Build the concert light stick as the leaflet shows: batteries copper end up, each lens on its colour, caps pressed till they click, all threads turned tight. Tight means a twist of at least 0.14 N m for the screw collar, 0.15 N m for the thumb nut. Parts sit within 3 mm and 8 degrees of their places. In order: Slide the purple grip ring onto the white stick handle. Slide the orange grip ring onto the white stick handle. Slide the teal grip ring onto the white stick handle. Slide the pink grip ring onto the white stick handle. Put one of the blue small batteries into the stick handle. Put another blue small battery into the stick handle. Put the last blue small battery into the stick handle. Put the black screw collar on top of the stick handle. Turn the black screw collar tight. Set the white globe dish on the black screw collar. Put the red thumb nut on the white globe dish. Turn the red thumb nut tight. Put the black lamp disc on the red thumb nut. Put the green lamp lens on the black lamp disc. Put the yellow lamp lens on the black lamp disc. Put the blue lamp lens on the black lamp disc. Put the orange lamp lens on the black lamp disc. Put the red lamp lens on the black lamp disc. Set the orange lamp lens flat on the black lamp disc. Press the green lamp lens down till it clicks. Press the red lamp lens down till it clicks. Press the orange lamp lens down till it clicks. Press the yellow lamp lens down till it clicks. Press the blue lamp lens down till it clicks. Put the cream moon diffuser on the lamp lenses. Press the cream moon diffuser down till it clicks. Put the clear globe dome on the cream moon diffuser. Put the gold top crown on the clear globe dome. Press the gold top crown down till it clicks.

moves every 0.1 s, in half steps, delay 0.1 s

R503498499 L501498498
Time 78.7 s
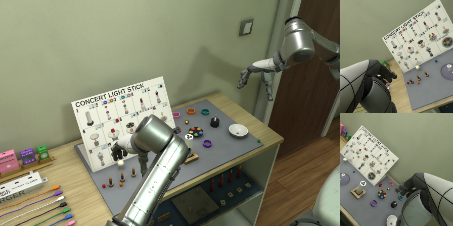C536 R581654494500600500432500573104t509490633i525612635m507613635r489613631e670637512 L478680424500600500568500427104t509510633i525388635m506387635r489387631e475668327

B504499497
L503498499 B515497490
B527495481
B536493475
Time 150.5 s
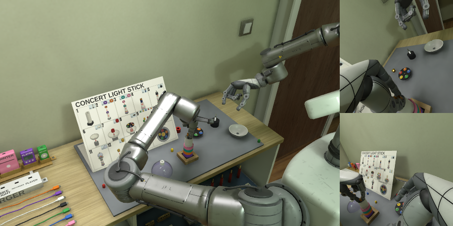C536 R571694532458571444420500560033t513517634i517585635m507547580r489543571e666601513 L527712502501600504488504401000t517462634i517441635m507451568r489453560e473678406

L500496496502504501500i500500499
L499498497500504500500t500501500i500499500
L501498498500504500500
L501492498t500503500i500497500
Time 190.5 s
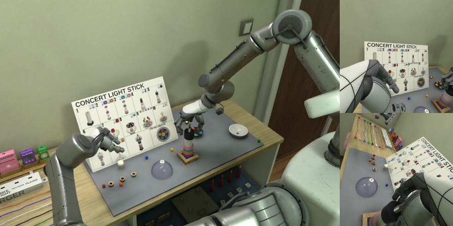C536 R525709502500600500400500508050t513518634i525583635m507584636r489544571e597588483 L461687454562571533547500412013t515470634i516429635m507453580r489457571e466666333

hold
R503498499499498502500
hold
R503498499500496500500
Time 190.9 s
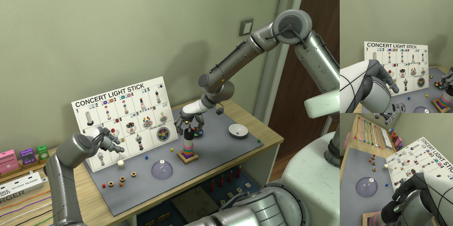C536 R525709502500600500400500508050t513518634i525583635m507584636r489544571e598589484 L461687454562571533547500412013t515470634i516429635m507453580r489457571e466666333

hold
R502498501500496500500
hold
R504498500
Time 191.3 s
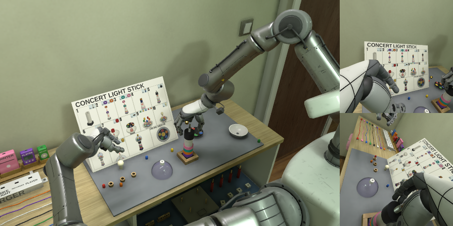C536 R525709502500600500400500505050t513518634i525583635m507584636r489544571e598589485 L461687454562571533547500412013t515470634i516429635m507453580r489457571e466666333

hold
hold
hold
Rt500503500i500497500m500496500
Rt501505500i500495500m500495500
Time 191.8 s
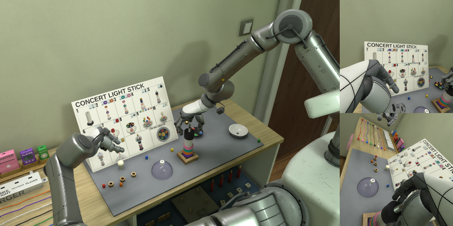C536 R525709502500600500400500505049t513518634i525583635m507584636r489544571e598589485 L461687454562571533547500412013t515470634i516429635m507453580r489457571e466666333

Ri500495500m500495500
Rt501504500i500495500m500495500
Rt501504500i500495500m500495500
R502500501500506500500t500499500i500495500m500498500
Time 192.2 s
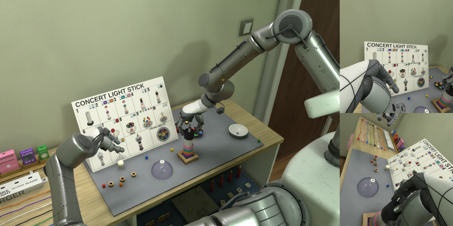C536 R525709502500600500400500505039t514522634i525577635m507577636r489544571e598589485 L461687454562571533547500412013t515470634i516429635m507453580r489457571e466666333

R502500501500530500500t500502500i500499500m500498499
R503500499500550500500t501510498i500497499m499495498r500500498
R503498497502538501500t501517497i499496499m499493498r500500497
R503496499502516501500t501518496i499493498m499492497r500500497
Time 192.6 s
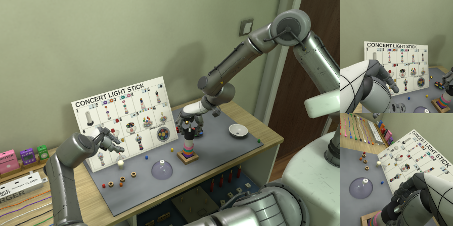C536 R525709502500600500404500528037t514523634i526575635m507576635r489544570e594587479 L461687454562571533547500412013t515470634i516429635m507453580r489457571e466666333

R504498501t501517496r500500497
Rt501517496i499492498m500490497r500500497
Rt501517496r500500497
Rt501517496r500501497
